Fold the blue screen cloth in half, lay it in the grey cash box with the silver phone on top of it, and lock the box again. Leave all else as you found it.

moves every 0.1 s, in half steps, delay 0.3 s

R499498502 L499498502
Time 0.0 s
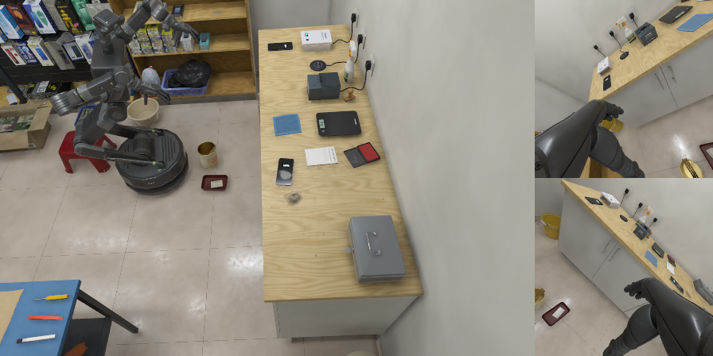C554 R341804594500600500598500521096t515488623i521606624m504606625r487607622l472604602e246773561 L370793699500600500402500479096t515512623i521394624m504394625r487393622l472396602e315767764

hold
Ri501500500r500489501l500498501
Ri502500500m501500500r500458494l502476507
Rm502500500r502436467l506446496
Rm502500500r503448447l507438468
Ri501500500r502476454l504461454
Rr501496475l502487462
Rr500500493l500501484
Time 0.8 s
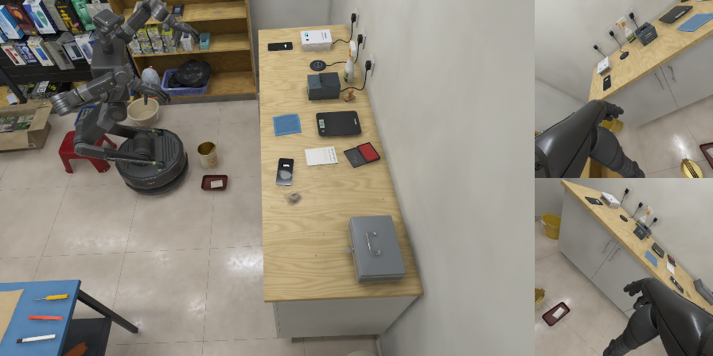C554 R341804594500600500598500521096t515488623i523605624m505606625r488552604l476565606e246773561 L370793699500600500402500479096t515512623i521394624m504394625r487393622l472396602e315767764

Rl501500495
Rr500500498
Rl500500498 Li501500500r500511501l500502501
Li502500500m501500500r500542494l502524507
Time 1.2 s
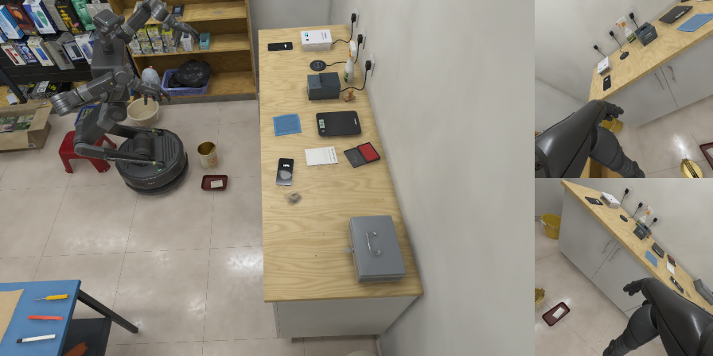C554 R341804594500600500598500521096t515488623i524605624m506606625r490540568l479539561e246773561 L370793699500600500402500480096t515512623i521394624m504394625r487393622l472396602e315767764

Rl500500499 Lm502500500r502564467l506554496
Li502500500r503553448l507562468
Lr502525453l504539454
Lr501504475l501512464
Ll501500485
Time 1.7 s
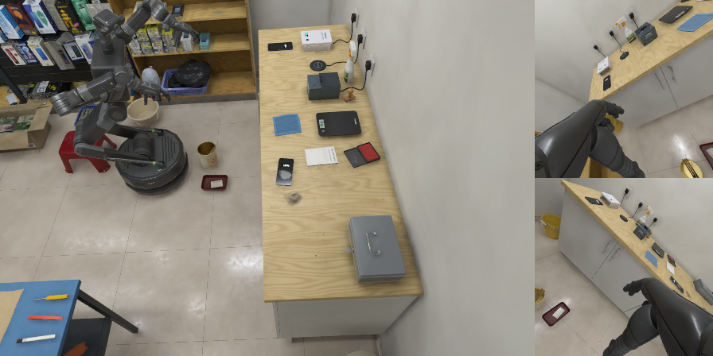C554 R341804594500600500598500521096t515488623i524605624m506606625r490540566l478539560e246773561 L370793699500600500402500479096t515512623i523395624m505394625r488448604l476435606e315767764

Ri500498501 Li500502501r500500497l501500494
Rt500506501i500491501m500494500 L496500513497496497500t500494501i500508501m500506500
R499498504t500511501i500486501m500488500 L492504531489490494500t500489501m500512500
R500496506t500511501i500488500m500488500 L486510563478478489500t500492501
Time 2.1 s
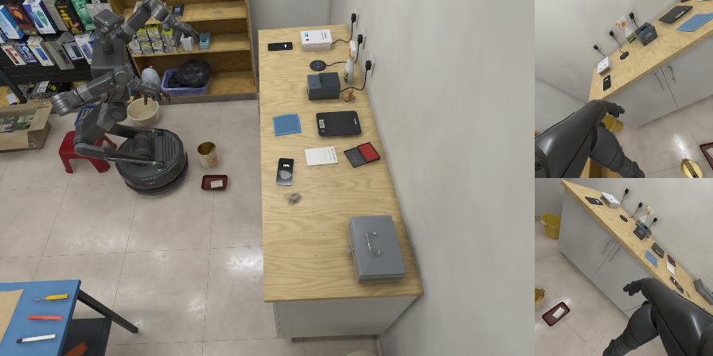C554 R341804594500600500598500521096t515488623i524605624m506606625r490540566l478539560e246773561 L370793699500600500402500479096t515512623i524395624m506394625r490460568l478461563e315767764

R502496507t500512500i500490499m500488500 L481516593469466484500t500494500i500504500m500505500
R504498508t500513500i500489500m500488500 L478520615462460480500t500495501m500501500l500500499
R504498508t500513500i500488500m500488500 L476522620459456478500t500488501i500506501m500505500r500499498l500500498
R504498508t500513500i500487500m500488500 L475524624459454476500t500497500i500501500m500502500r500499500l500500499
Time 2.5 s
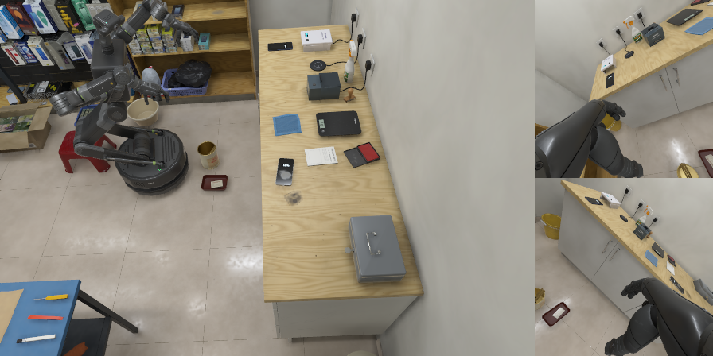C554 R341804595500600500598500521079t515499624i524591625m506595625r490540566l478539560e247772561 L368795707507599490405503468084t515503624i524403625m506405625r490460566l479461560e310772778

R504498506t500511500i500488500m500488500 L474524622459454476500t500503500m501500500
R504498506t500510500i500488500m500488500 L473526624459454478500t500506499r500500501l500500501
R504498506t500509500i500495500m500488500 L473528624457454478500m500498500
R504498508t500509500i500495500m500495500 L475526618459456476500
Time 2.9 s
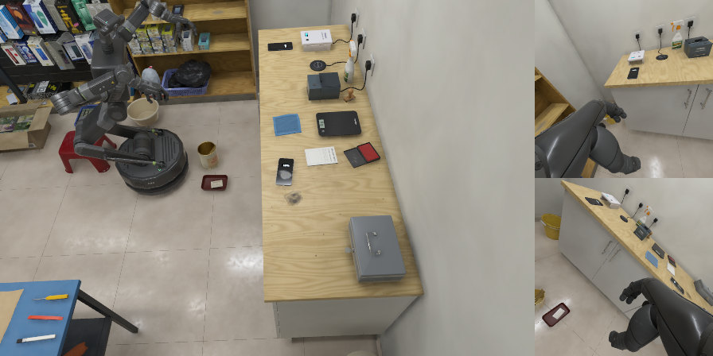C554 R342804596500600500598500521049t515514624i524576625m506580625r490540566l478539560e248772561 L364800732530590468421504439073t515495625i524407626m506408625r490460565l478461559e294784802

R504498508t500503500i500497500m500495500 L475526610462458480500e391552551
R504498506t500503500 L480520590468464483500
Rt500502499m500498499 L488514565476474488500
R502500501t501512497i499494499m500494498r500501498l501500498 L495508536488486492500
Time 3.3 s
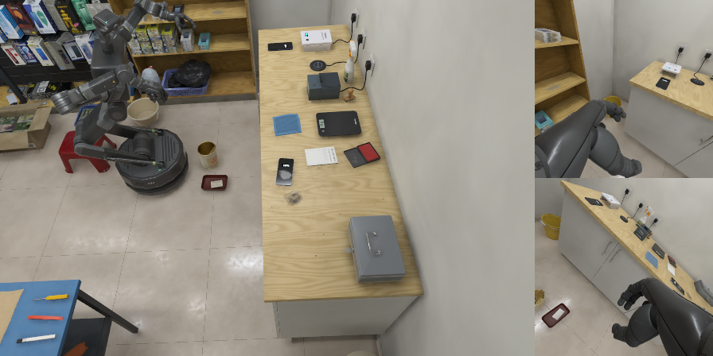C554 R343804597500600500598500521028t515525624i524568625m506568625r490540566l478539560e250771561 L360805756557570457445494417080t515500624i524406626m506406625r490460566l478461560e272798816

Rt500502500i500499500m500499500r500501500l501500500 L498502512497494497500
Rt501508499i500496499m500496499r500500499l500500499
Rt499496501i501503500m500502501r500500501l500500501
Rt500497501
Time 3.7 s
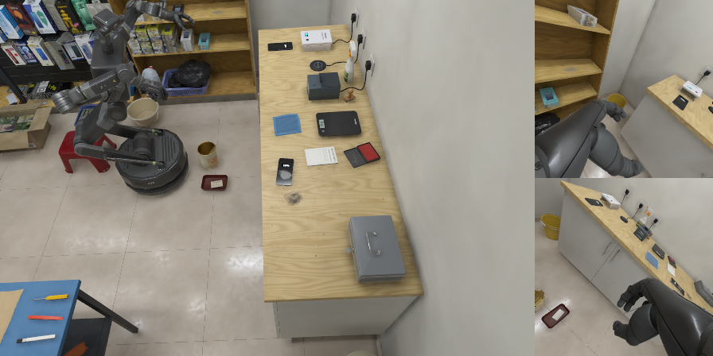C554 R343804598500600500598500521017t516531623i523563625m506564624r490540565l479539559e250771561 L357807768569559458458485411080t515500624i524406626m506405625r490460566l478461560e262802819

Ri500503501
R502498501501498498500t500498501
R506496502501498496500
R508494502502496492500
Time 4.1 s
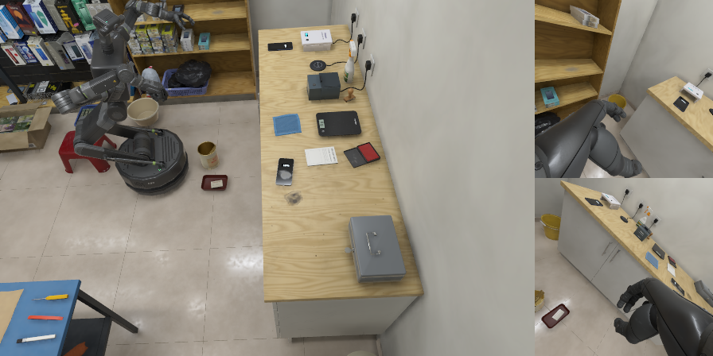C554 R343804598500600500598500521020t515530624i524565625m506564625r490540566l479539559e250771561 L358807768569559458458485410080t515500624i524406626m506405625r490460566l478461560e263801819

R511490504502494488500
R514488502502490486500
R517486505504488482500e506534481
R519484506505488478500e509542478
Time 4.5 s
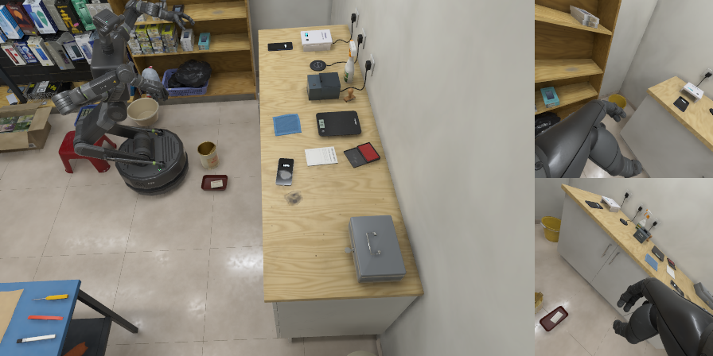C554 R345804598504600501597496523022t515528625i524565626m506565625r490540566l479539560e250773559 L358807768569559458458485410080t515500624i524406626m506405625r490460566l478461560e263801819

R522480509505486477500e511544478
R525476512504484474500e515544480
R528470517503482470500e519548479
R529464522503480465500e524552478
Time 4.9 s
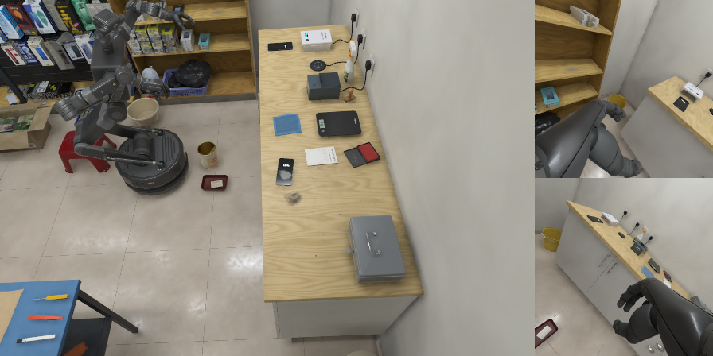C554 R349800599517598505593482531022t515528625i524565626m506565625r490540566l479539560e252781555 L358807768569559458458485410080t515500624i524406626m506405625r490460566l478461560e263801819

R528458526503478463500e530554478
R528450530503478459500e536554480
R527442534501478456500e543552482
R523436539501476452500e550550487
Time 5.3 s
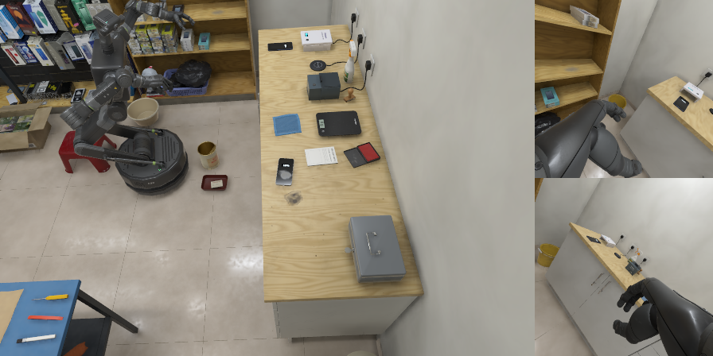C554 R356794603538592512582461542022t515528625i524565626m506565625r490540566l479539560e257791551 L358807768569559458458485410080t515500624i524406626m506405625r490460566l478461560e263801819

R521426545498476447500e556548489
R521414547491480436500e557536493 L499500502
R523416533483492427500e543526497
R519432512478502426500e509514499
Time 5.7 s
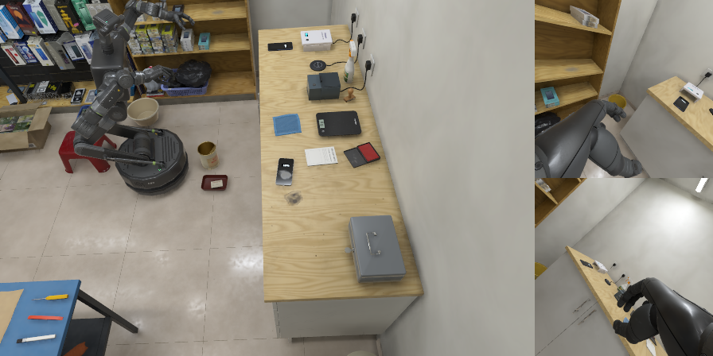C554 R362781611563575521556437554022t515528625i524565626m506565625r490540566l479539560e268802548 L358807768569559458458485410080t515500624i524406626m506405625r490460566l478461560e263801819

R510456495474510431500e481508500
R499472491470512436500e463506499
R486484498465508438500e461504502
R475494511461502439500e456496505
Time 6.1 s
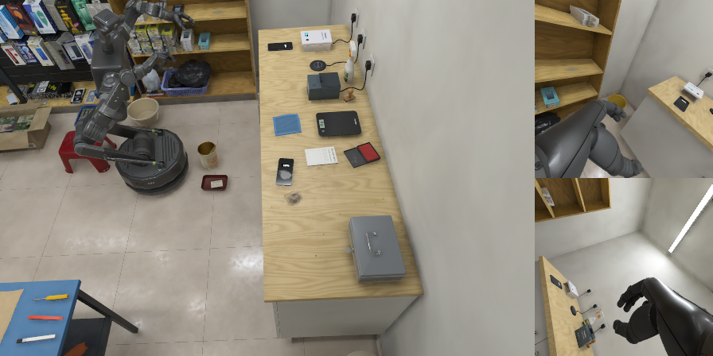C554 R368764616591537517518426565022t515528625i524565626m506565625r490540566l479539560e272806547 L358807768569559458458485410080t515500624i524406626m506405625r490460566l478461560e263801819

R466502527458496442500
R457510543456490446500e470500503
R455516557458480449500e489504501
R457518570460470454500e513502498
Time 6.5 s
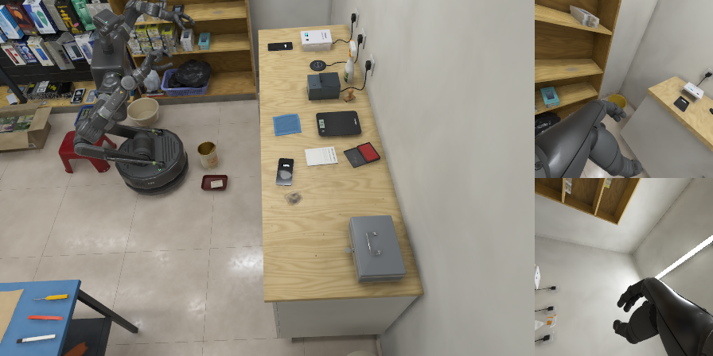C554 R364760616600497509491444582022t515528625i524565626m506565625r490540566l479539560e263806548 L358807768569559458458485410080t515500624i524406626m506405625r490460566l478461560e263802819

R463520583464460461500e547502496 L502500501
R471520591468452469500e582508495
R477522598468448475500e609508499
R480530603464446480500e625504509
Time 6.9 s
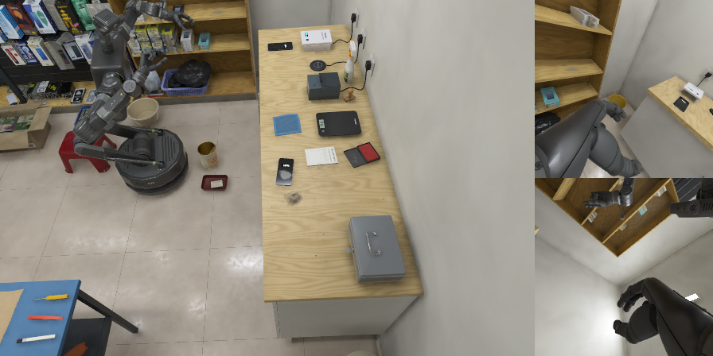C554 R354762630589467530462478590022t515528625i524565626m506565625r490540566l479539560e265807548 L357807768569559458458485410080t515500624i524406626m506405625r490460566l478461560e263801819

R481542599459450483500
R485556594457454484500
R487564588453458483500e621490536
R493574582449464484500
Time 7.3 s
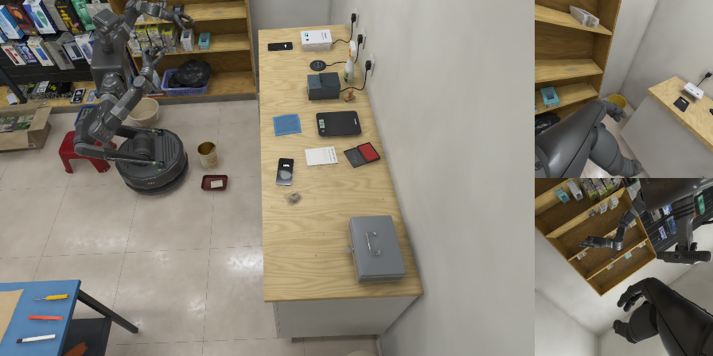C554 R348768652564465568429508570022t515528625i524565626m506565625r490540566l479539560e290808549 L358807768569559458459485410080t515500624i524406626m506405625r490460566l478461560e263802819

R498576573445472482500
R507580565444478484500
R515576557445484482500e587478562
R523572552445490480500e581476568
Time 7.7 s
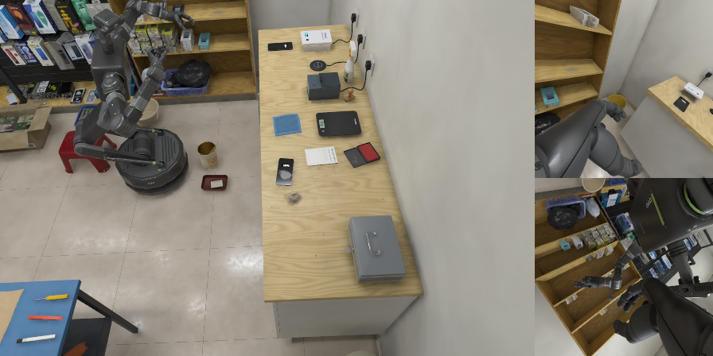C554 R345783671537488592416537539022t515528625i524565626m506565625r490540566l479539560e313805559 L358807768569559458459485410080t515500624i524406626m506405625r490460566l478461560e263801819

R530566545446496479500e574472572
R534558538448500477500e565472573
R537550535451504476500e557474571
R540540532455508475500e550474573
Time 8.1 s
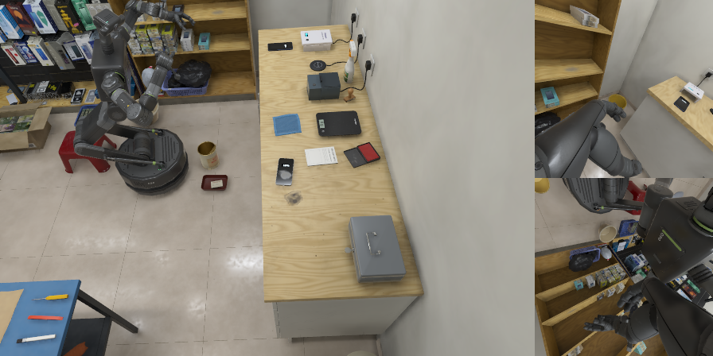C554 R349801683527521594419558511022t515528625i524565626m506565625r490540566l479539560e330800572 L358807768569559458459485410080t515500624i524406626m506405625r490460566l478461560e263801819

R541530528460512475500e542472572
R540522525462514473500e534472565
R537514522467514473500e528474564
R536506520472514474500e524478562
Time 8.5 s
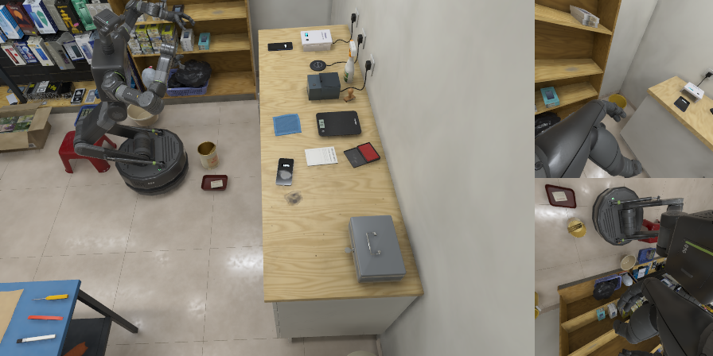C554 R358812690536546581431571491022t515528625i524565626m506565625r490540566l479539560e341795588 L358807769569559458459485410080t515500624i524406626m506405625r490460566l478461560e263802819

R532502519476514476500e520482557
R529498515480514477500e515480553
R523492514484512478500e510480547
R519494512487512481500e510490541
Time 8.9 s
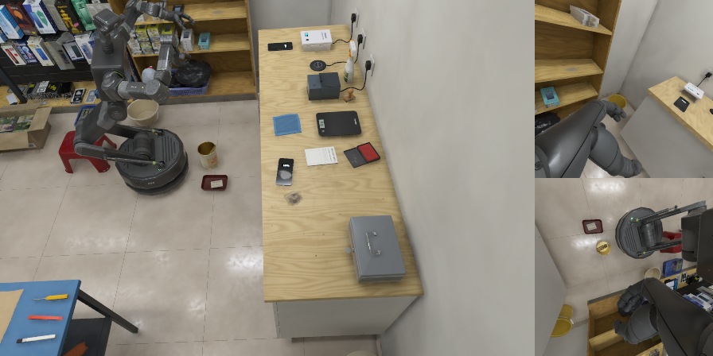C554 R366816695553555565443580479022t515528625i524565626m506565625r490540566l479539560e346790601 L358807769569559458459485410080t515500624i524406626m506405625r490460566l478461560e263802819

R515492511488510484500e508492534
R512492508492508487500
R509490505495506490500
R503492503496504492500
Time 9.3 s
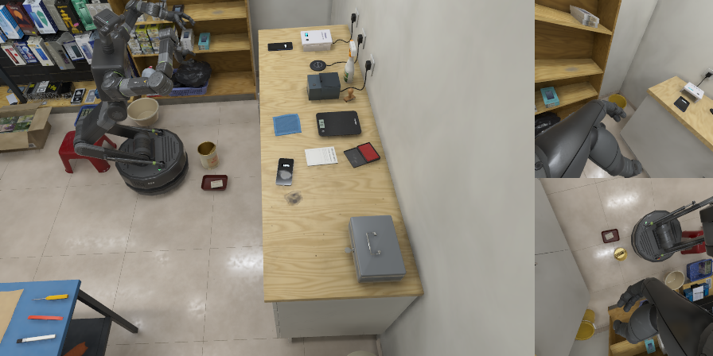C554 R372815698566553553454585474022t515528625i524565626m506565625r490540566l479539560e348787609 L358807769569559458458485410080t515500624i524406626m506405625r490460566l478461560e263802819

R500496500
hold
hold
hold
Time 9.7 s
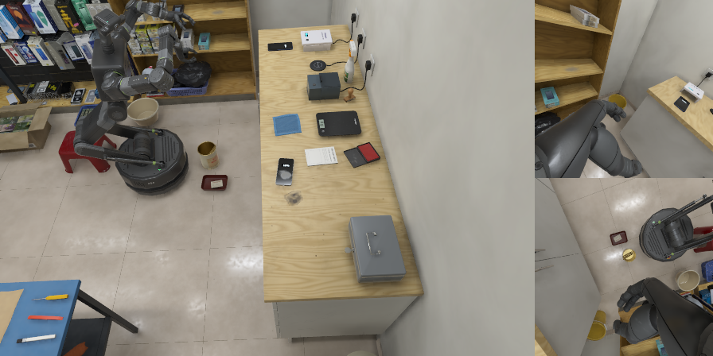C554 R374813699572550548458587472022t515528625i524565626m506565625r490540566l479539560e348785612 L358807769569559458458485410080t515500624i524406626m506405625r490460566l478461560e263802819

hold
hold
R497496495
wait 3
B500499500
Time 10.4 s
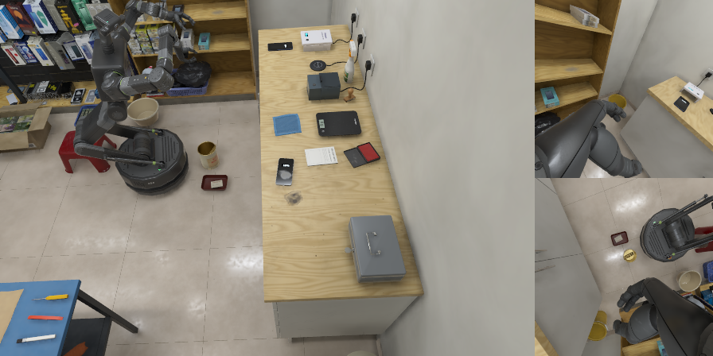C554 R374813699572550548458587472022t515528625i524565626m506565625r490540566l479539560e348785612 L358807769569559458458485410080t515500624i524406626m506405625r490460566l478461560e263802819

B500494499
B501485499
B502474498
B503465497
B503457496
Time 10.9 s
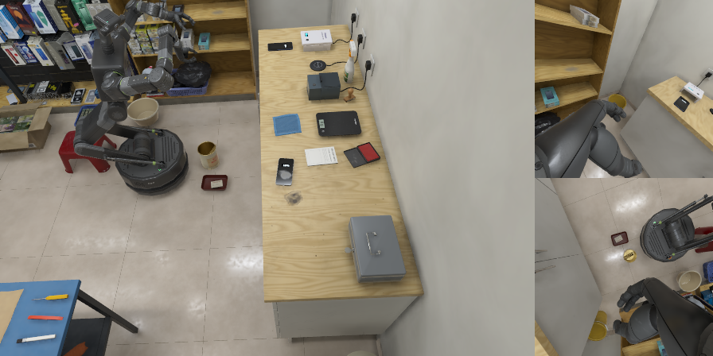C554 R374813698572550548458586472022t515528625i524565626m506565625r490540566l479539560e349785609 L358808768569559458458485410080t515500624i524406626m506405625r490460566l478461560e264801816

B504449496
B504443496
B504438495
B504435494
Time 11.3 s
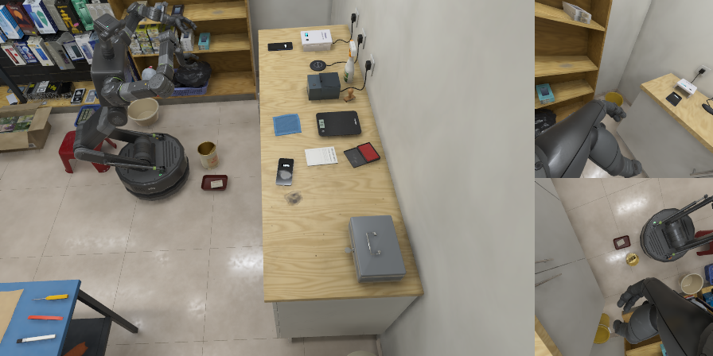C554 R379813680572550548458587472022t515528625i524565626m506565625r490540566l479539560e353785590 L364807750568559457457485411080t515500624i524406626m506405625r490460566l478461560e271801799

B505432494
B505431494
B505431495
B505433495
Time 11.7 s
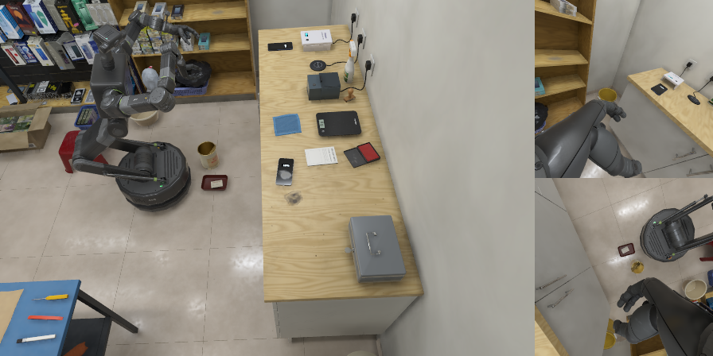C554 R386813652573550546458587473022t515528625i524565626m506565625r490540566l479539560e359785562 L372807722568559456456485411080t515500624i524406626m506405625r490460566l478461560e280801771

B504436495
B504442495
B504448495
B503454496
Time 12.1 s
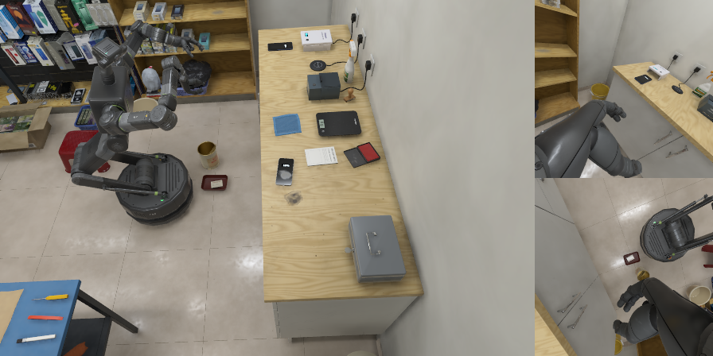C554 R394813621574550545457587474022t515528625i524565626m506565625r490540566l479539560e365785532 L381807692567559455455485412080t515500624i524406626m506405625r490460566l478461560e289802743

B503462497
B502471498
B502480498
R496498505 B501490499
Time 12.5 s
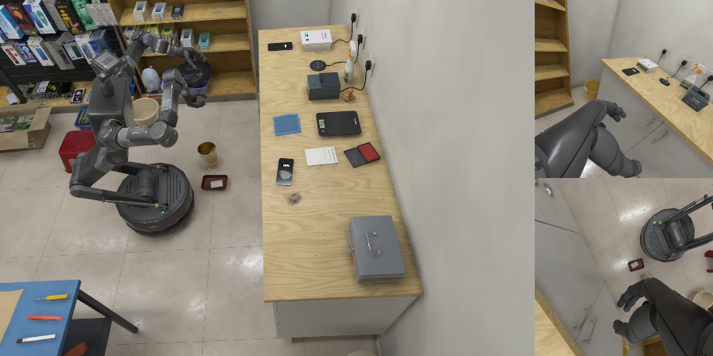C554 R399813598574550544457587474022t515528625i524565626m506565625r490540566l479539560e369785511 L387807668566559454454485413080t515500624i524406626m506405625r490460566l478461560e295802723

B501496500
B502497500
B505492499
B508486498
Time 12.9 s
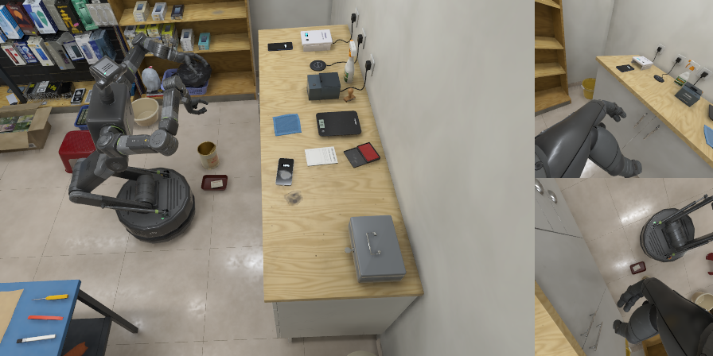C554 R401813590574550544457587475022t515528625i524565626m506565625r490540566l479539560e370785506 L389807661566559454453485413080t515500624i524406626m506405625r490460566l478461560e297802717

B510481498
B512477498
B515473498
B518470498
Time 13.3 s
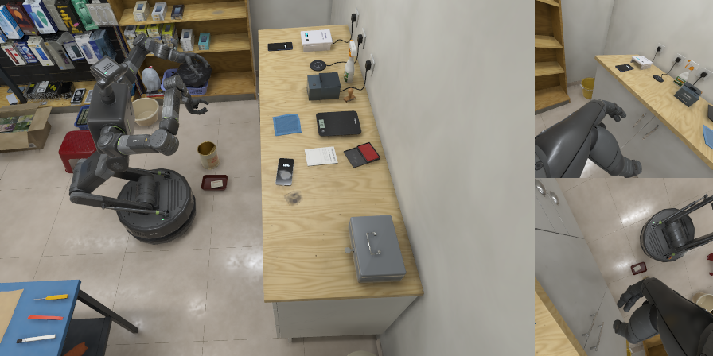C554 R404813587575550544457587474022t515528625i524565626m506565625r490540566l479539560e373785500 L392807658566559454453485413080t515500624i524406626m506405625r490460566l478461560e302801712

B520466497
B521462497
B523458496
B526454496
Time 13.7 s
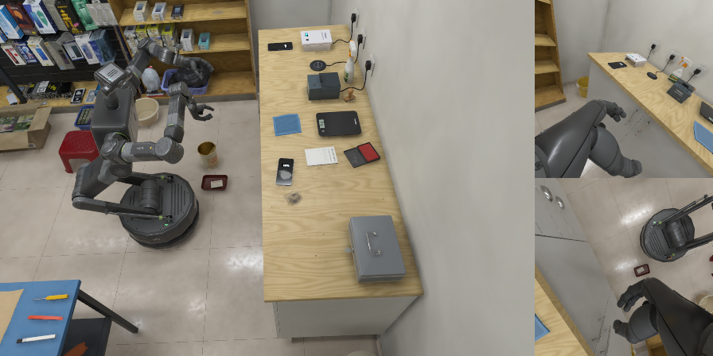C554 R412813575575550543457587475022t515528625i524565626m506565625r490540566l479539560e382785488 L401807646566559453452485413080t515500624i524406626m506405625r490460566l478461560e311801700

B527451495
B529449496
B530446495
B532443495
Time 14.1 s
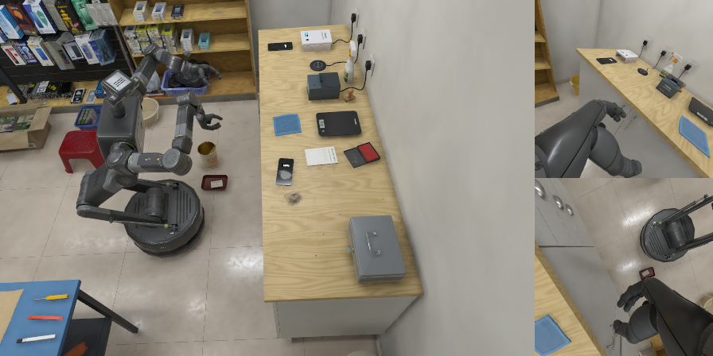C554 R425813556575550542456587475022t515528625i524565626m506565625r490540566l479539560e394785469 L415807627565559453451485414080t515500624i524406626m506405625r490460566l478461560e326801682

B533441495
B534439495
B535437495
B536436494
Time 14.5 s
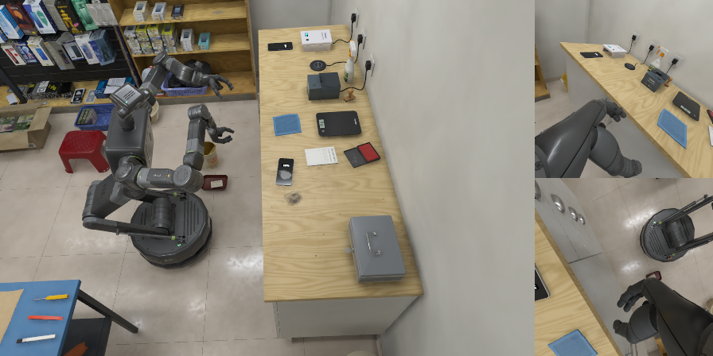C554 R442813532576550541456587476022t515528625i524565626m506565625r490540566l479539560e410785445 L432807603565559452450485415080t515500624i524406626m506405625r490460566l478461560e345801659

B536435494
B536435494
B536435495
B537434494
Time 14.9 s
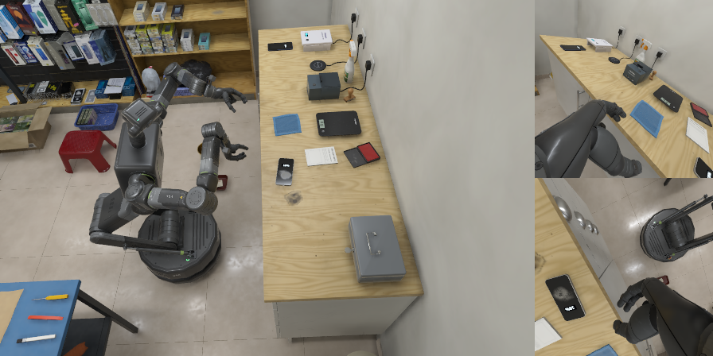C554 R460813505577550540456587477022t515528625i524565626m506565625r490540566l479539560e427785417 L452807576564559451449485416080t515500624i524406626m506405625r490460566l478461560e365801633

B537435494
B537435494
B536435495
B535437495
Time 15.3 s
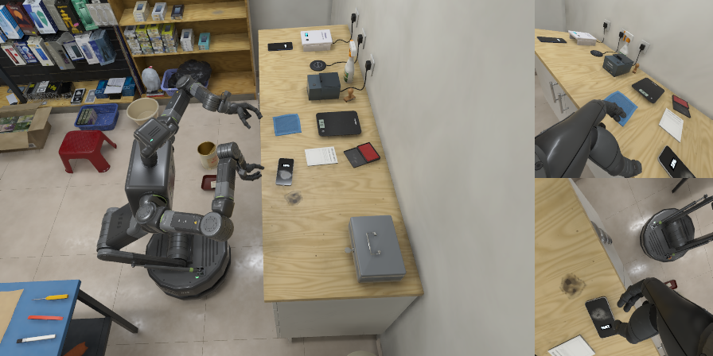C554 R478813476577550539455587478022t515528625i524565626m506565625r490540566l479539560e444785389 L471807547563559449447485416080t515500624i524406626m506405625r490460566l478461560e386802606

B534439495
B533441495
B532442495
B531445495
